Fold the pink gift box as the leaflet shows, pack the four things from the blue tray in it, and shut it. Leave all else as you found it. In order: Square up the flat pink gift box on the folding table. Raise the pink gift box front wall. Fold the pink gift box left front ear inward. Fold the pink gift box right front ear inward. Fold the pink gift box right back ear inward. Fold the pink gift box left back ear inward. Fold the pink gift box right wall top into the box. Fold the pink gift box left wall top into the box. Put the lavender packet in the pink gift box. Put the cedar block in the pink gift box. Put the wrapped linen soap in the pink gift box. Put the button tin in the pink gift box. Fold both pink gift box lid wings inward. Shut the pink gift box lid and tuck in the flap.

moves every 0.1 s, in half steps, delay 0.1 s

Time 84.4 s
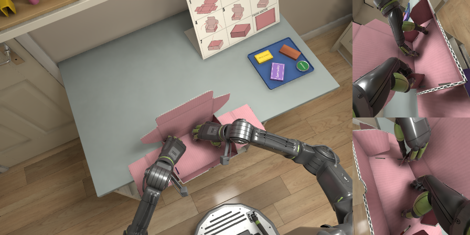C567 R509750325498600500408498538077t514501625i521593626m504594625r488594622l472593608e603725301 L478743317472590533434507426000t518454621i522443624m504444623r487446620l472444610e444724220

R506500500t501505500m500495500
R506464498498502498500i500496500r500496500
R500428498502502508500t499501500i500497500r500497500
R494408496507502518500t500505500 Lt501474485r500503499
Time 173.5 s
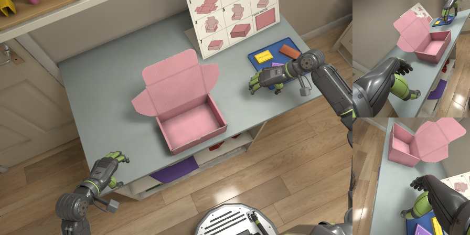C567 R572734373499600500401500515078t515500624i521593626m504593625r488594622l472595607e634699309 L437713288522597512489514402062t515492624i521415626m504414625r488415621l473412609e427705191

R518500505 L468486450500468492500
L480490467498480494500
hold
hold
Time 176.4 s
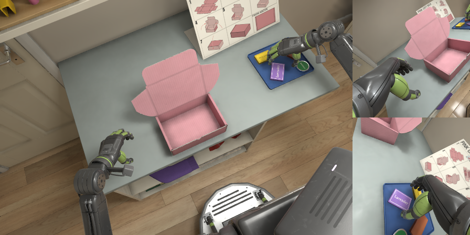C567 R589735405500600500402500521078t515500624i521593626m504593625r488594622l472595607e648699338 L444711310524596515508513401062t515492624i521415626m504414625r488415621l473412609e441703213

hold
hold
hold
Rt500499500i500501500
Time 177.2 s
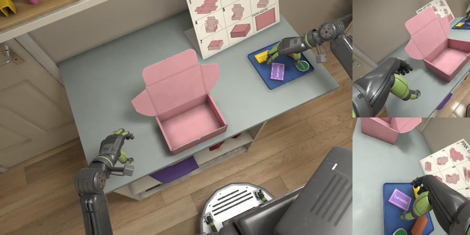C567 R589735405500600500402500521095t515492624i523603625m505601626r488555606l476566608e648699338 L444711310525596515508514401062t515492624i521415626m504414625r488415621l473412609e441703213

Ri501503499r502484463l503472454
Rl500497469
Rl500502491
Rt500502501i500497501m500498500r500501496l500501495
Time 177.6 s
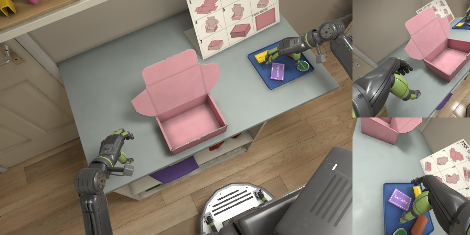C567 R589735405500600500402500521096t515488623i524605625m507606626r490539570l478539563e648699338 L444711310525596515508514401062t515492624i521415626m504414625r488415621l473412609e441703213

R500520498t500512502i500488501m500488500
R498552496
R498566494t500506500i500498499m500496500
R500558496t500502500i500499500m500497500l501500500
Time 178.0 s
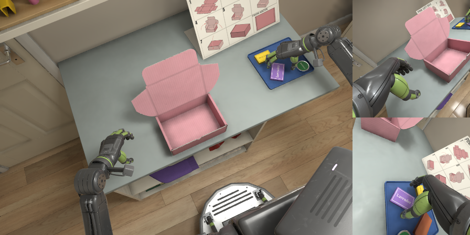C567 R588744404500600500402500521081t515499625i524594626m506596626r490540566l478539559e648702336 L444711310525596515508514401062t515492624i521415626m504414625r488415621l473412609e441703213

R500540498t500499500i500499500m500498500
R500528498i500499500m500499500
R502514498t500503500m500499500
R502506498500498498500t500508500i500498500m500498500r500500498l500500498
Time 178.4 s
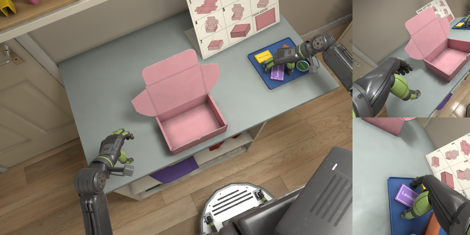C567 R588750404499600500402499521080t515499625i523594626m506594625r490540566l479539559e647705335 L444711310525596515508514401062t515492624i521415626m504414625r488415621l473412609e441703213

Rt500513501i500495501m500495500r500500497
Rt500513500i500494500m500493500r500500497l501500497
Rt500511500i500494500m500493500r500500497
Rt500510500i500494500m500495500r500500497l501501498
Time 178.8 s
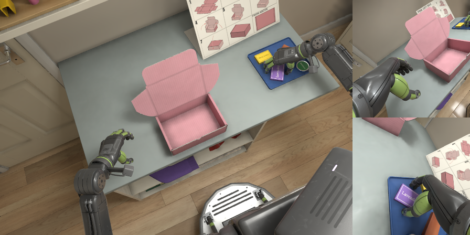C567 R588750404500600500402500520064t515509625i523589626m506588625r490540563l479539556e646704336 L444711310525596515508514401062t515492624i521415626m504414625r488415621l473412609e441703213

Rt500510499i500493500m500494500r500500497l500500498
Rt501510499i500492500m500494500r500500497l500500498
Rt501510498i500491499m500494499l500500498
R504506496t500510498i500490499m500493499r500501497l500501498
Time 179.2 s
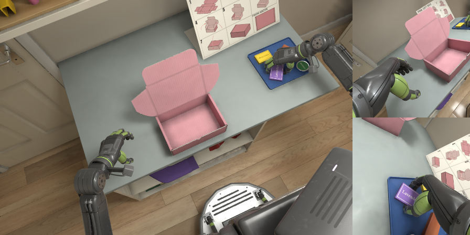C567 R588750405499600500402499520051t515516624i524583625m506583625r490540559l479540553e646704336 L444711310525596515508514401062t515492624i521415626m504414625r488415621l473412609e441703213

Rt500510499i499491500m500491499l500501498
R504502496t500511499
R504496496r500501498l500501499
R504496498t501512498
R504496498
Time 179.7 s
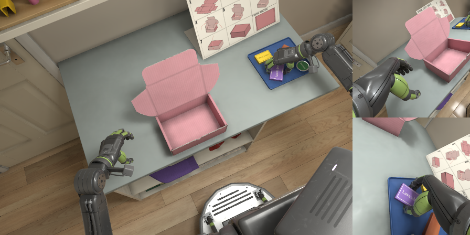C567 R588750404500600500402500520050t515516624i523581626m506581625r490542557l478541551e646704336 L444711310525596515508514401062t515492624i521415626m504414625r488415621l473412609e441703213

R502488498i500494499r499502499
R502478498
R500456500
R500434498
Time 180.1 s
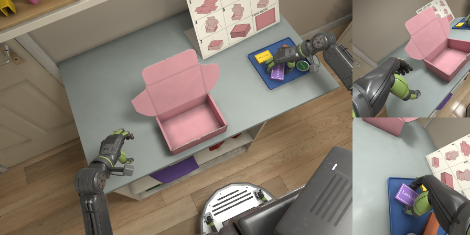C567 R588747404500600500402500520050t515516624i524581625m507581625r490543556l478541551e647703336 L444711310525596515508514401062t515492624i521415626m504414625r488415621l473412609e441703213

R500444498
R500474498
hold
hold
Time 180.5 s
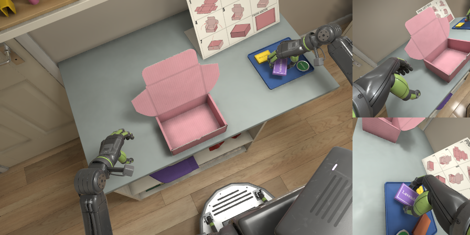C567 R588738404500600500402500520050t515516624i524581625m507581625r490543556l478541551e648700337 L444711310525596515508514401062t515492624i521415626m504414625r488415621l473412609e441703213

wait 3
R502498500
hold
hold
R463494472500498500500
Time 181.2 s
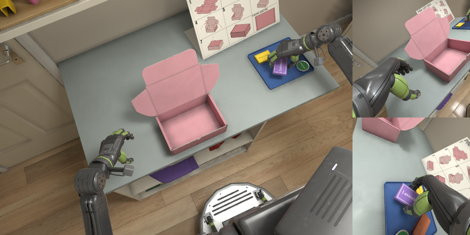C567 R588738405500600500402500520050t515516624i524581625m507581625r490543556l478541551e648700337 L444711310525596515508514401062t515492624i521415626m504414625r488415621l473412609e441703213

R426488448500494500500
R411486438502490500500
R411484438500490500500
R413484438500492500500e475506511
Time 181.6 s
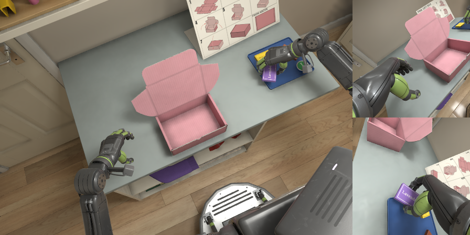C567 R571736393500600500401500515050t515516624i524581625m507581625r490543556l478541551e645703338 L444711310525596515508514401062t515492624i521415626m504414625r488415621l473412609e441703213

R413486440500492502500
R413486440500492502500
R413486440500490500500
R415484440500490500500
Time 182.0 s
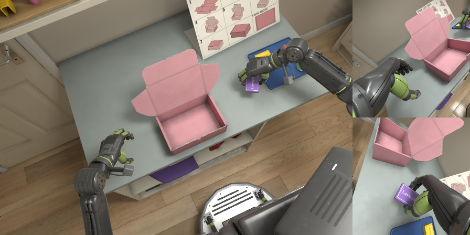C567 R552733379500600500400500508050t515516624i524581625m507581625r490543556l478541551e637705340 L444711310525596515508514401062t515492624i521415626m504414625r488415621l473412609e441703213

R413484440500492502500
R413486440500492502500
R415486440500492500500
R415486440500490500500
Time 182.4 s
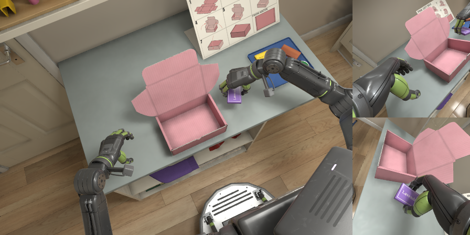C567 R533730366500600500400500502050t515516624i524581625m507581625r490543556l478541551e623707343 L444711310525596515508514401062t515492624i521415626m504414625r488415621l473412609e441703213

R415484440500490502500
R417484440500492502500
R417488440500492500500
R423502444500492500500
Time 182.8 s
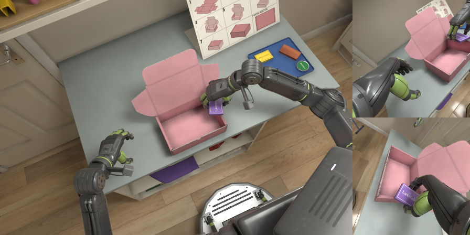C567 R514728353500600500400500495050t515516624i524581625m507581625r490543556l478541551e607708344 L444711310525596515508514401062t515492624i521415626m504414625r488415621l473412609e441703213

R434520453500494502500
R463550472500496502500
R488576489
R502582498
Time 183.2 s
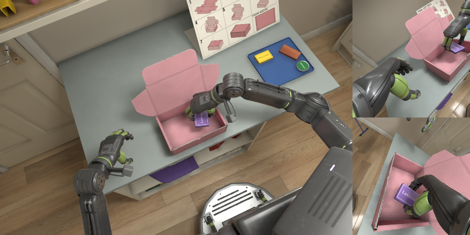C567 R504738347500600500400500492050t515516624i524581625m507581625r490543556l478541551e600712341 L444711310525596515508514401062t515492624i521415626m504414625r488415621l473412609e441703213

R504574498
R504554498
R504534498
R502514500
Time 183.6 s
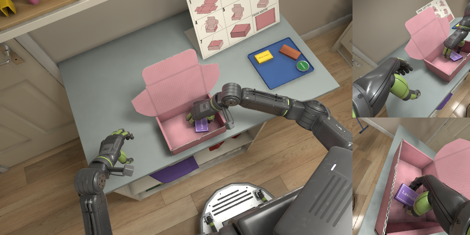C567 R504750346499600500400499492050t515516624i524581625m507580625r490543556l478541551e602717337 L444711310525596515508514401062t515492624i521415626m504414625r488415621l473412609e441703213

hold
Rt500512499
hold
R504506500500500498500t500509499i500496500m500495499
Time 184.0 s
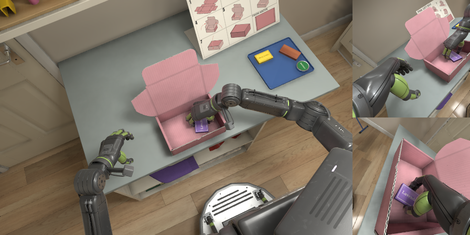C567 R504750346499600500400499492050t515515624i524580625m507580625r490543556l478541551e601717337 L444711310525596515508514401062t515492624i521415626m504414625r488415621l473412609e441703213

R506502500t500503500i500499500m500498500
R506500500t500499500i500501500m500501500
R504498498t500497500i500503500m500503500
R504496498t500496500i500505500m500505500
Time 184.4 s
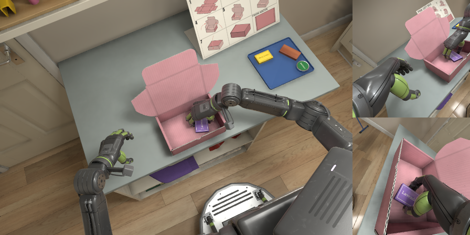C567 R504750347500600500400500492053t515513624i524582625m507581625r490543556l478541551e601717338 L444711310525596515508514401062t515492624i521415626m504414625r488415621l473412609e441703213

R504488498t500492500i500508500m500508500r500498504l500499502
R502476498t500494500i500508500r500499503l501498505
R502454500i500502500m500502500r500498506l500499504
R502434500i500498500r500499504
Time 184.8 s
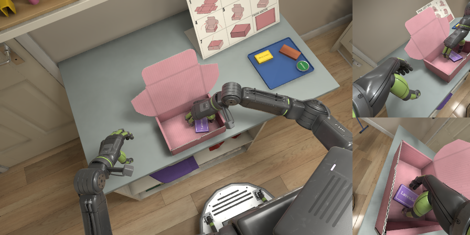C567 R504745347500600500400500492068t515506624i524590625m507589625r490541560l478540555e601715339 L444711310525596515508514401062t515492624i521415626m504414625r488415621l473412609e441703213

R502422500r500500504l500500502
R504422498t500494500i500505500m500505500r500500502
R512428501498502500500t500483499i500517499m500517500r500500502l501500502
R528442505500504500500t500483499i500517499m500517500r500500502
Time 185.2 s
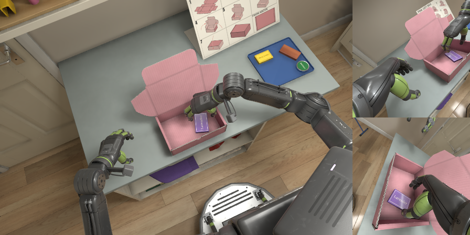C567 R505729347500600500400500492082t515498624i524596625m507595625r490541564l478540557e599709343 L444711310525596515508514401062t515492624i521415626m504414625r488415621l473412609e441703213

R561464517500510500500r500500502l501500502
R593486526500514500500
R609496529500516500500r500499501l500499501
R609498529500516500500
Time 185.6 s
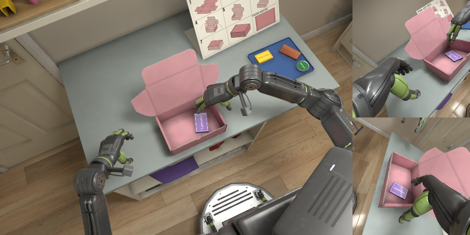C567 R522725352500600500400500501096t515488623i524606624m507606625r490541566l479539559e615708344 L444711310525596515508514401062t515492624i521415626m504414625r488415621l473412609e441703213

R606500535500518500500
R602502541500518500500
R598504551500516500500
R593508558498516498500
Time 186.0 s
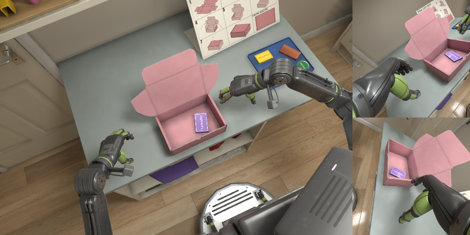C567 R544725361499600501401499514096t515488623i524606624m507606625r490540566l478539559e635707340 L444711310525596515508514401062t515492624i521415626m504414625r488415621l473412609e441703213

R585510568498518498500
R579510576500518500500
R576512580502516500500
R576512582500516500500
